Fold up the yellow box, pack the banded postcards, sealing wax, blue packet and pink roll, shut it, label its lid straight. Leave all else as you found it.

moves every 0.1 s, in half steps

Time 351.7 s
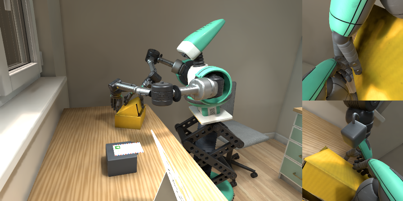C517 R479599524491600500401491513095t514493624i521603625m504604624r488602622l472598606e505530603 L453610525491600501504502400031t516476624i521430626m504430625r488429621l473428609e515557444

R500520502t501504501i500498500m500496501r500499500
Rt501507501i500496501r500499500
R498520502499500488500t500507502
R498520502499500484500t500505502i500497502e500504504
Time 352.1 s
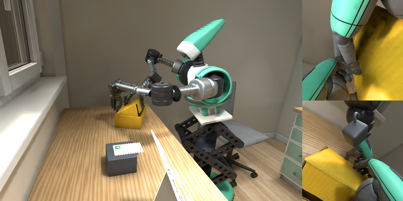C517 R479599524492600501401492513096t515492624i521605624m504605623r487602621l472598606e505530603 L453610525491600501504502400031t515476624i521430626m504430625r488429621l473428609e515557444

R496522502498500480500t500504501i500497501 Lt502499501
Rt501504501m501494502
Rt501508502i501495502m501493502r500497501
Rt501509502i501494502 Lt505499500
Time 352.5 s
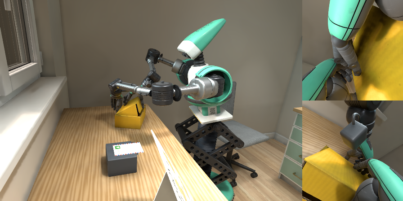C517 R479599523494600500401494513096t514491624i520606624m503606623r487603621l472598606e505529603 L453609525491600501504501400031t514476625i521430626m504430625r488429621l473428609e515556444

hold
hold
Ri500494502 Lt505499500
hold
Rt500505501i500495501
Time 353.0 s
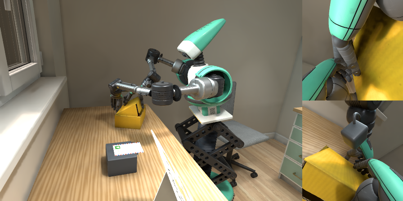C517 R479599523494600500401494513096t515493624i521606624m504606623r487603621l472598606e505529603 L453609525491600501504501400031t514476624i521430626m504430625r488429621l473428609e515556444

R498526502498500480500t500507502i500494502 Lt506499500
R498528502498500476500
Rt501507502i501494502
R498530504498502480500t501509502r500497501
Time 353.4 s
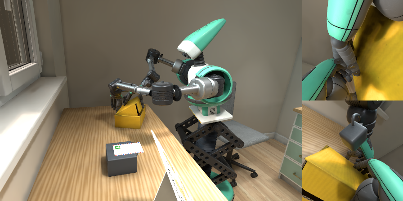C517 R479599523497600500401497512096t514491624i520608623m503608623r487605621l472598606e505530603 L453609525491600501504501400031t514476624i521430626m504430625r488429621l473428609e515556444

hold
Lt507500500
hold
hold
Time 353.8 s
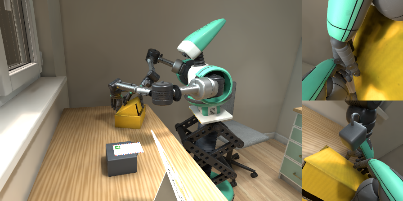C517 R479599524496600500401497513096t514492624i521607624m504608623r487605621l472598606e505530603 L453609525491600501504502400031t514476624i521430626m504430625r488429621l473428609e515556444

R498534502498500476500
R498536502496500472500t501506501i500494502 Lt508500500
Rt501505501i500494502m500492503
Rt501504501
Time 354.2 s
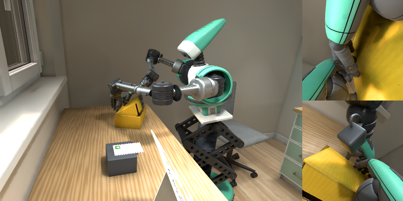C517 R479599523499600499401499513096t515491624i520608623m504609623r487605620l472598606e505530604 L453609525491600501503501400031t514476624i521430626m504430625r488429621l473428609e515556444

Rt500504502i501494502
Rt501504502i501494502m501491503
hold
Rt501510503
